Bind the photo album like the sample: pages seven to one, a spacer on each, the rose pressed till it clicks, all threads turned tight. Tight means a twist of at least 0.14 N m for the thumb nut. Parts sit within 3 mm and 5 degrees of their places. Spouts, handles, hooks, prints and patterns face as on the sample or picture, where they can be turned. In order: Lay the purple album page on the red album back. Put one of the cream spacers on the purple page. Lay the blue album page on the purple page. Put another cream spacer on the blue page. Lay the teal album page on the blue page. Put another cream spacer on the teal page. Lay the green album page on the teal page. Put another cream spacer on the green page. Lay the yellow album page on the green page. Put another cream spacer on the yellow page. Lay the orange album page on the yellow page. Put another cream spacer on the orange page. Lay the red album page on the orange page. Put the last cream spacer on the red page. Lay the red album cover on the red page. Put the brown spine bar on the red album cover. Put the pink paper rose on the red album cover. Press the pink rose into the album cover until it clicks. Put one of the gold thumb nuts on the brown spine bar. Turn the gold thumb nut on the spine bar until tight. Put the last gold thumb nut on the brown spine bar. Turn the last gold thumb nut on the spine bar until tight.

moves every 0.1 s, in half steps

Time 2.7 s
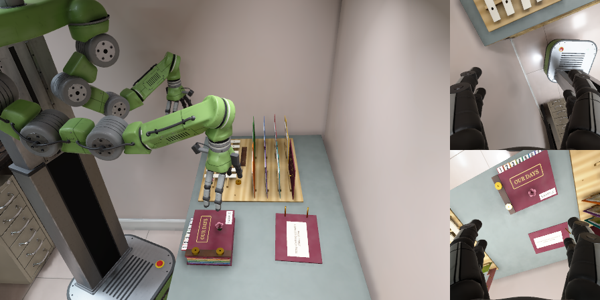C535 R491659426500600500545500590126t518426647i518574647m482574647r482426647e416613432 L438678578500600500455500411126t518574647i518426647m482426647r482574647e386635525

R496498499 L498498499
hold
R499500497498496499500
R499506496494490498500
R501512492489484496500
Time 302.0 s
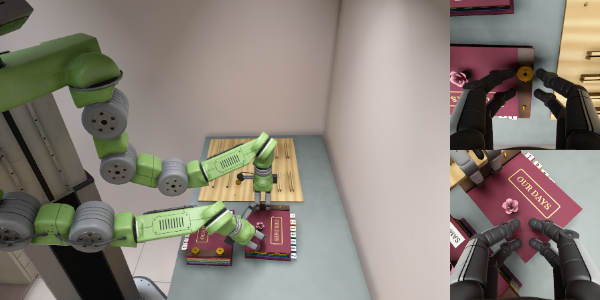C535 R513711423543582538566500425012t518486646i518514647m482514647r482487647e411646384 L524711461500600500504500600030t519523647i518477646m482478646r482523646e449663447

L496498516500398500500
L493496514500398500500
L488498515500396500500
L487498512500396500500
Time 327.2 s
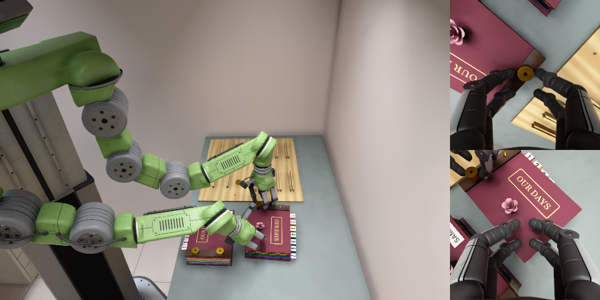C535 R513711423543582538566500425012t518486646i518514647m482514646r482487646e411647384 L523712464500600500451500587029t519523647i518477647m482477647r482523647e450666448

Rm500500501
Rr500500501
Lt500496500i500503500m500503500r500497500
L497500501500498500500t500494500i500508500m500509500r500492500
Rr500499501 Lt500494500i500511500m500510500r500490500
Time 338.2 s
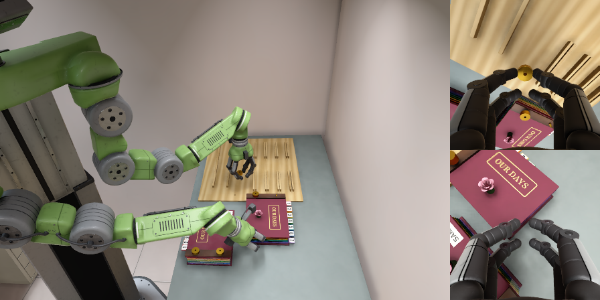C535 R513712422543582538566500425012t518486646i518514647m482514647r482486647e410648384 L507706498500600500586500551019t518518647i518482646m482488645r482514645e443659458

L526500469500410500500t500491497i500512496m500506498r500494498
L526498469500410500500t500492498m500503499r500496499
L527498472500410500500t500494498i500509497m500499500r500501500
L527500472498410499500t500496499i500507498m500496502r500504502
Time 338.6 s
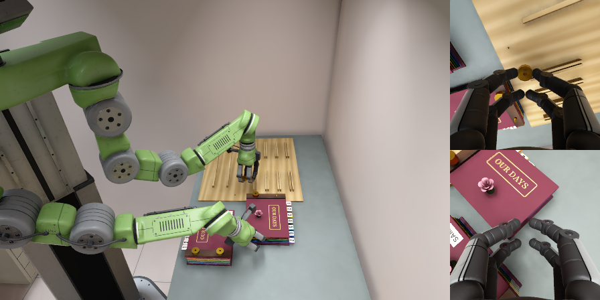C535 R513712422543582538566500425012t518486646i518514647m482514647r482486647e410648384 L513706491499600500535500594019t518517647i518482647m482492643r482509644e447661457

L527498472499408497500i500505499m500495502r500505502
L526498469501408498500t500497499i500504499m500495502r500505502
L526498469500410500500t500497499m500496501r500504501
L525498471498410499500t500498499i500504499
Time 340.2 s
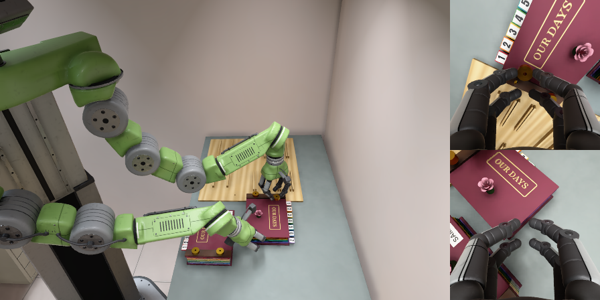C535 R513712422543582538566500425012t518486646i518514647m482514647r482486647e410648384 L535707470500600500407500463020t518518647i518482647m482487646r482515646e462664452

Lt500498499m500498500r500502500
hold
Lt500497499
R496494499 L496498505t500495499i500507498m500503500r500497500
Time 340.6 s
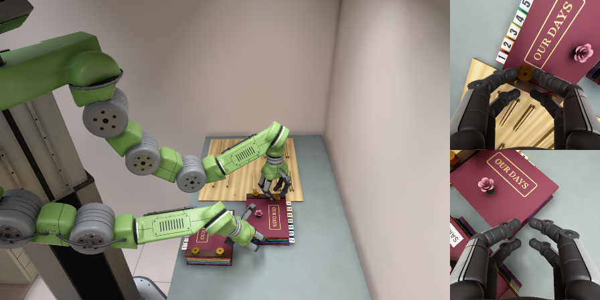C535 R513712422543582538566500425012t518486646i518514647m482514647r482486647e410648384 L535707470500600499407500462020t518518647i518481647m482485646r482516646e462664452

R496490501 L496498511502498501500t500494498i500509497m500505499r500495499
R497486503 L493498521502494501500t500494498
R498482506501498498500 L492496529501492498500t500495498i500508497m500502499r500498499
R499480515505498493500 L489496536501492498500t500496499i500506498m500499500r500501500
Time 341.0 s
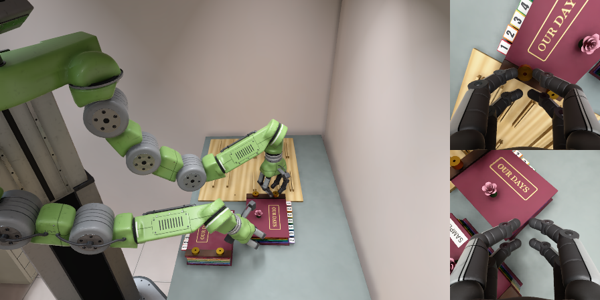C535 R513709423544581539567500426012t518486646i518514647m482514647r482486647e410648384 L534707475500600500409500458019t518517647i518482647m482490645r482512645e462664454

R499482525510498491500 L489498543500490500500t500497499i500505498m500497501r500503501
R499488538514496486500 L490498541500490500500
R503492546517494483500 L490498533500492500500t500497499i500504499m500497501r500503501
R501502545517494483500 L492496523500494500500
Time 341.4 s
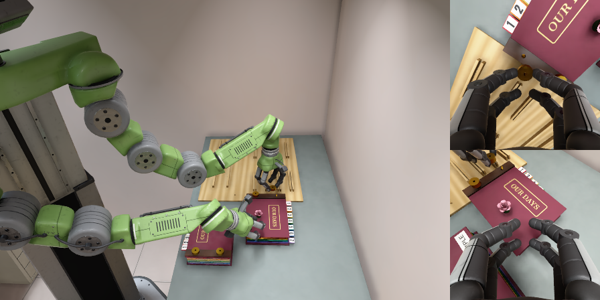C535 R514707432550571549569500428012t518486646i518514647m482514647r482486647e407651385 L532707483500600500412500452020t518518647i518482647m482487646r482515646e462664457

R501508539514496484500 L495496515t500498499i500503499r500502500
R497514526510498489500 Lm500498500
R497512514506498494500 Li500504499m500499500
R495510507 Lt500496499i500506498m500502500r500498500
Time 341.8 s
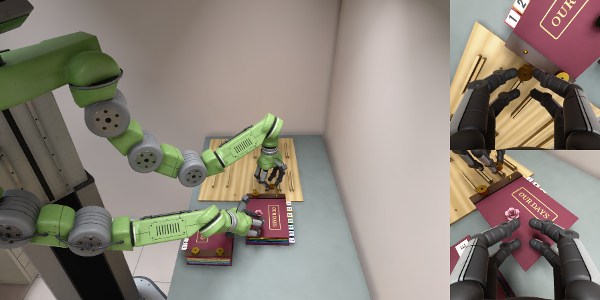C535 R514710438554565554571500429012t518486646i518514647m482514647r482486647e407653386 L532707484500600500413500451020t518518647i518482647m482485646r482516646e462664458

R496510501501500498500 Lt500493498i500509497m500505498r500495498
R494508500 L497498501t500492498i500511497m500507498r500493498
Lt500493498i500510497m500504499r500496499
Lt500495498i500508497m500501500r500499500
Lt500496499i500507498m500497501r500503501
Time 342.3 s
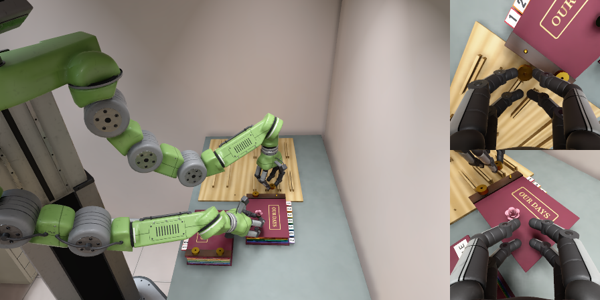C535 R514710438555564554571500429012t518486646i518514647m482514647r482486646e406653386 L532707485500600500413500452019t518517647i518482647m482491644r482511644e462663458

Lt500497499i500505498m500496501r500504501
Lm500496501r500504501
Lt500497499i500504499m500497501r500503501
L501498490i500503499m500497501r500503501
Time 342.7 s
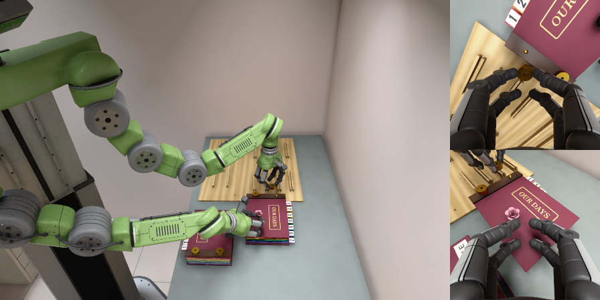C535 R514710438555564554571500429012t518486646i518514647m482514646r482486646e406653386 L532707485500600500413500452020t518518647i518482647m482487645r482515645e462663458

L507500481t500498499
L511502476
L511502476
L509502482t500496499i500506499m500502500r500498500
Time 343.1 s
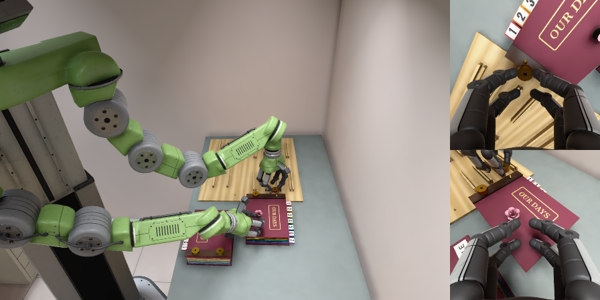C535 R514710438555564554571500429012t518486646i518514647m482514646r482486646e406653386 L535708480500600500413500451020t518518647i518481647m482485646r482516646e463663456

L505502487t500495499i500508498m500504499r500496499
L500504494t500494498
L499504497t500495498m500502499r500498499
L498504499t500496499i500506498m500499500r500501500
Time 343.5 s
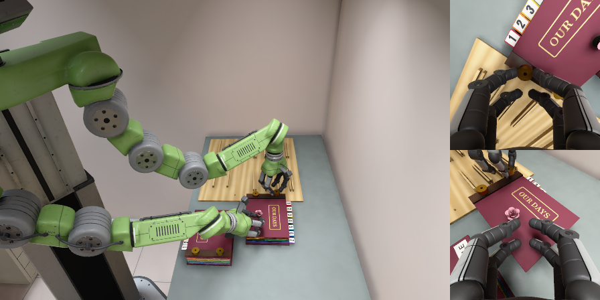C535 R514710438555564554571500429012t518486646i518514647m482514646r482486646e406653386 L536709478500600500413500452019t518517647i518482647m482488645r482513645e464663456

Rr500500501 L497504501t500497499i500505498
L497504501i500504499m500497501r500503501
L497504501t500497499
Rm500499500 L496504499i500503499
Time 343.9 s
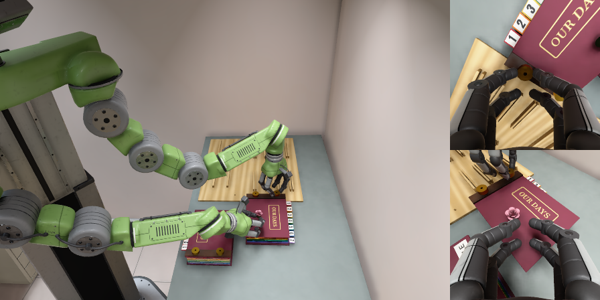C535 R514710438555564554571500429012t518486646i518514647m482514647r482486647e406653386 L536710478500600500413500452020t518518647i518482647m482486646r482515646e463664456

L496504499t500498499
Lm500499500r500501500
Rr500499500 L497500501
Lt500497500i500505499m500501500r500499500
Rr500498500 Lt500495499i500508498m500503499r500497499
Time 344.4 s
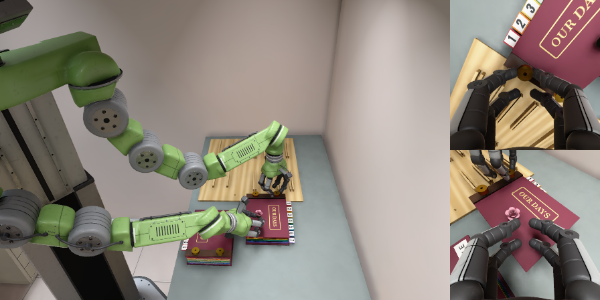C535 R514710438555564554571500429012t518486646i518514647m482514647r482486647e407653386 L536711478500600500413500452020t519518647i518482647m482485646r482516646e463664456

L498500499500504500500t500494498i500509497m500505498r500495498
L501498503500526500500t500495498i500508498m500503499r500497499
L505498504500554500500t500496499i500506498m500501500r500499500
L509498503500580500500t500497499i500505499m500498501r500502501
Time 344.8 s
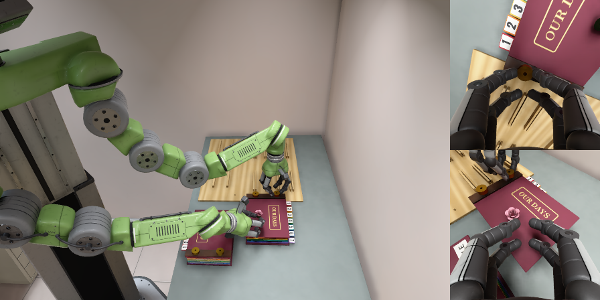C535 R514710438555564554571500429012t518486646i518514647m482513646r482486646e407653386 L537711479500600500402500478019t519517647i518482647m482489645r482513645e464663456

Rr500499501 L513498500500598500500i500504499m500497501r500503501
Rm500501501 L515498499501604498500t500498499m500497501r500503501
L514498497501606498500
L513498492500606500500i500503499r500502500
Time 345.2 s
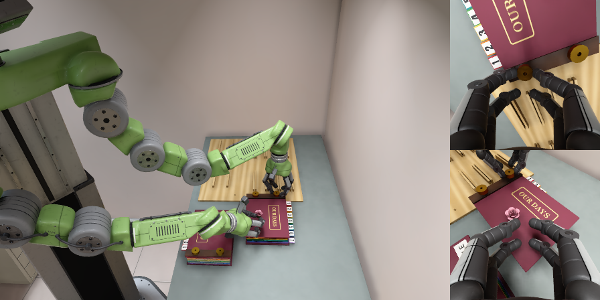C535 R514710438555564554571500429012t518486646i518514647m482513647r482486647e406653386 L540711478500600500416500554020t519518647i518482647m482486646r482516646e467661456

L510498489500606500500i501504499r500501500
L508498488501608498500t500497499i501505499r500499500
L505498485501608498500t499495499i501506498m500502499r500497499
L502498484502606501500i501508498m500503499
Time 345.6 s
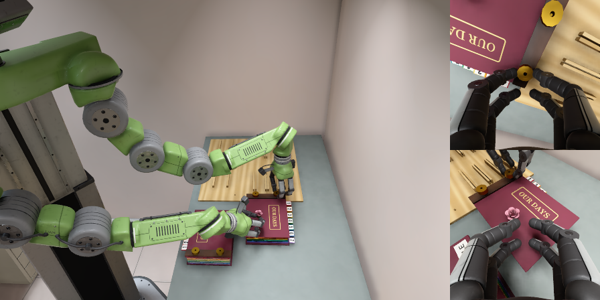C535 R514710438555564554571500429012t518486646i518514647m482513647r482486647e406653386 L542711475500600500481500598019t519518647i518482647m482486646r482515646e468659455

Rm500502500 L500498483502606501500i501507498
L495498483500606500500t500496499i501506498m500501500
L493498485498606499500t500497499i501505499m500499501r500501501
L490498486500606500500m500498501r500502501
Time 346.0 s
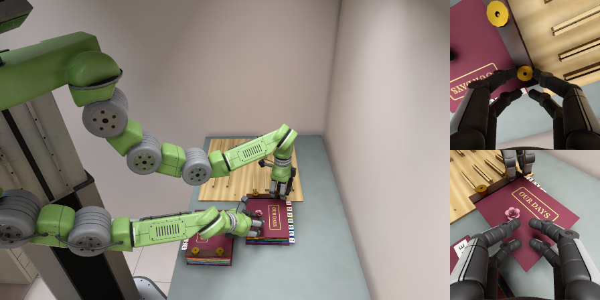C535 R514710438555564554571500429012t518486646i518514647m482514646r482486647e406653386 L542711472500600500558500582019t518517647i518482647m482487646r482514645e467658454

L487498489500606500500t500498499i501504499m500498501
L484498490500606500500m500498500r500502500
Rr500498501 L481498493500608500500i500504498m500498500
L482498496500608500500
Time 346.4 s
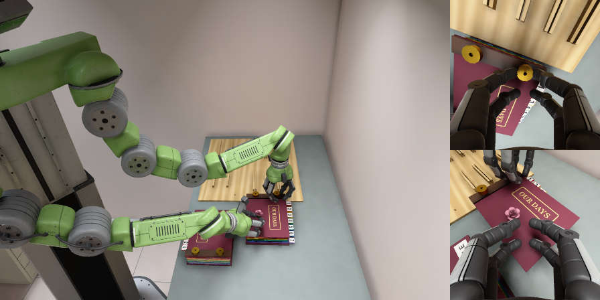C535 R514710438555564554571500429012t518486646i518514647m482514646r482486647e407653386 L539711470500600500599500514020t518518647i518482647m482485646r482516646e464659452

L481498500500606500500i500503499
L482498504500606500500t500497499i500505499m500501500r500499500
Rr500497501 L483498507500608500500t500495499i500508498m500504499r500497499
L484498509500606500500t500495498r500496499
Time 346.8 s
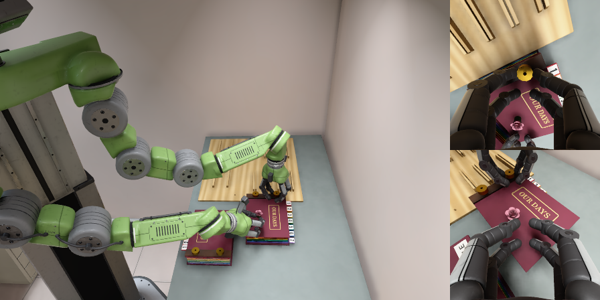C535 R514710438555564554571500429012t518486646i518514647m482514646r482486647e407653386 L535711471500600500579500438019t518517647i518482647m482487646r482515645e461658452

L485498512500606500500
Rm500501501 L488498515500608500500t500496499i500506498m500500499r500499500
L492498516500606500500t500497499i500505498m500498500r500502500
L495498515500602500500r500503501
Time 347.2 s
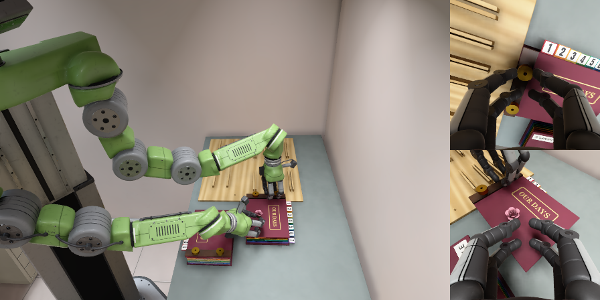C535 R514710438555564554571500429012t518486646i518514647m482514647r482486647e407653386 L533711474500600500510500401019t518518647i518482647m482487645r482514645e459656453

L497498514500592500500t500497499i500504499m500497501
L499498508500556500500m500499501
Lt500496499i500506498m500501500r500499500
hold
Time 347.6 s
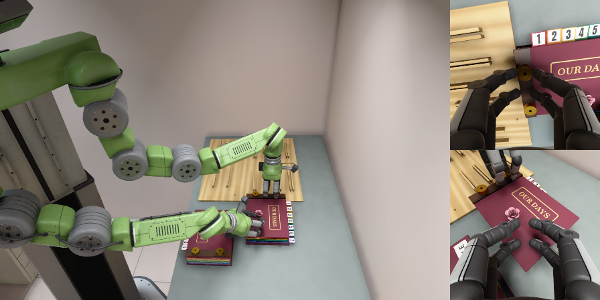C535 R514710438555564554571500429012t518486646i518514647m482514647r482486647e407653386 L533711475500600500476500403019t519518647i518482647m482487645r482515646e459654454

hold
L498498499500502500500t500498499i500503499m500500501
Lt500501500i500500501m500499500r500501500
Li500499500m500498500r500502500
Lt500502500i500498500m500497500r500503500
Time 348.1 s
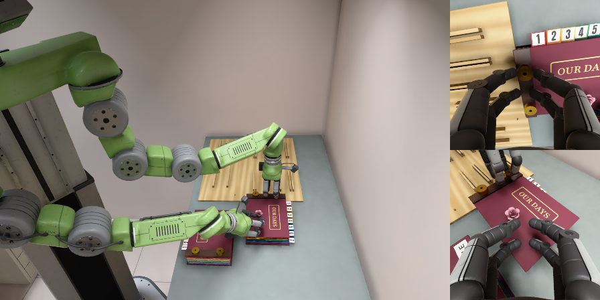C535 R514710438555564554571500429012t518486646i518514647m482514647r482486647e407653386 L534711475500600500476500403022t519519647i518480648m482486646r482516646e460654454

Rm500502500 Lt500502500i500498499m500496500r500504500
Lt500503500i500497500m500496500r500504500
Lt500504500i500497500m500494501r500505501
Li500498500m500494501
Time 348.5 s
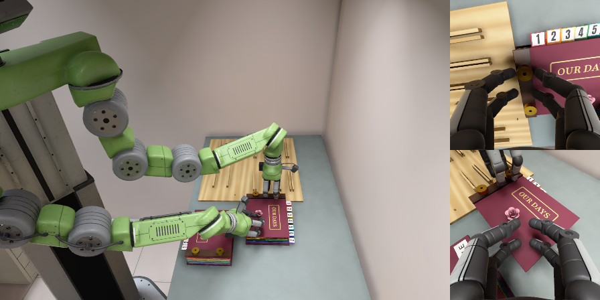C535 R514710438555564554571500429012t518486646i518514647m482515646r482486647e407653386 L534711475500600500476500403028t519522647i518478647m482481646r482520646e460654454

Lr500503501
hold
Rm500501501 L496500499501486498500
L496500494501460498500r500501500
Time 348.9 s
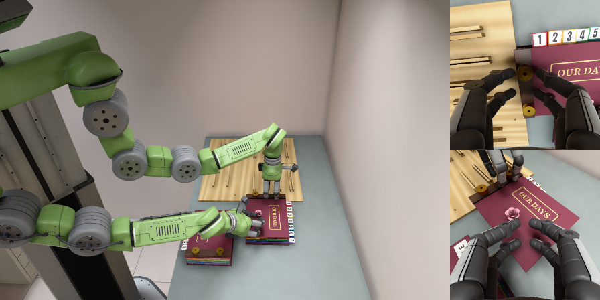C535 R514710438555564554571500429012t518486646i518514647m482515647r482486647e407653386 L533711475500600500484500401030t519523647i518477647m482478647r482522647e459655453

L498498489500434500500
L501498485500412500500
L503498486500400500500
Rm500501500r500497500 L505498487500398500500
